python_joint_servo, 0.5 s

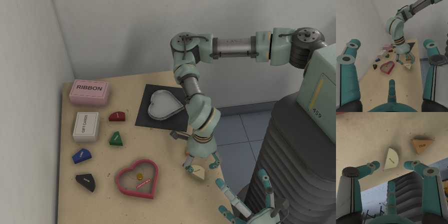R joints 80 38 -89 118 -134 108 29, 420 -148 78, -1 0 -100, -96 -29 1, 62, tips 0 -39 147, 34 19 146, -34 19 146. L joints 32 29 -10 115 -96 84 -146, 443 70 285, 6 -100 -7, -99 -7 12, 142, tips 0 82 147, 71 -41 147, -71 -41 147. Torso joints 354. Base. Camera 769 411 1139, -25 -58 -77, -91 41 -1
right.servo_j([1.402, 0.659, -1.560, 2.067, -2.338, 1.892, 0.513])
right.gripper.move(0.062)
right.move_thumb(0.000, -0.039, 0.147)
right.move_index(0.034, 0.019, 0.146)
right.move_middle(-0.034, 0.019, 0.146)
left.servo_j([0.552, 0.507, -0.175, 2.013, -1.680, 1.468, -2.541])
left.gripper.move(0.142)
left.move_thumb(0.000, 0.082, 0.147)
left.move_index(0.071, -0.041, 0.147)
left.move_middle(-0.071, -0.041, 0.147)
torso.move(0.354)
base.move(0.000, 0.000, 0.000)

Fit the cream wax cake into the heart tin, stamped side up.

right.servo_j([1.381, 0.661, -1.568, 2.066, -2.356, 1.874, 0.520])
right.move_thumb(0.000, -0.040, 0.147)
right.move_index(0.034, 0.020, 0.146)
right.move_middle(-0.034, 0.020, 0.146)
